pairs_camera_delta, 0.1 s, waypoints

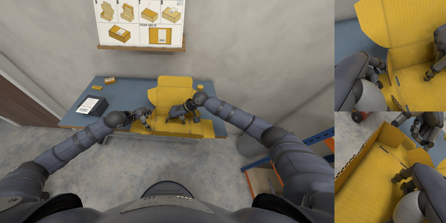R 45 64 672, -1 61 79, -100 -8 4, 63, tips 15 -7 124, 14 97 126, 6 45 63, -10 43 56, -22 42 51. L -93 49 644, 50 54 68, -4 80 -60, 62, tips 12 6 124, 15 -98 126, 6 -44 74, -10 -40 66, -22 -39 59. Base. Head 0 52. Camera 1432, 0 -62 -79

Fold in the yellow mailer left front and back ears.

R: position x=+5 y=+11 z=+13 rotation rx=-0.7 ry=+0.3 rz=-0.1 grip=-15 thumb thumb_x=+0 thumb_y=+17 thumb_z=+3 index index_x=+1 index_y=-15 index_z=+2 middle middle_x=+0 middle_y=+0 middle_z=+0 ring ring_x=+0 ring_y=+0 ring_z=+0 little little_x=+0 little_y=+0 little_z=+0 | L: position x=+60 y=+3 z=+0 rotation rx=-0.5 ry=+1.2 rz=+1.6 grip=-3 thumb thumb_x=+4 thumb_y=-2 thumb_z=+1 index index_x=+0 index_y=+0 index_z=+0 middle middle_x=+0 middle_y=+0 middle_z=+0 ring ring_x=+0 ring_y=+0 ring_z=+0 little little_x=+0 little_y=+0 little_z=+0 | base forward=+0 left=+0 turn_left=+0.0 | head pan=+0.9 tilt=-0.3
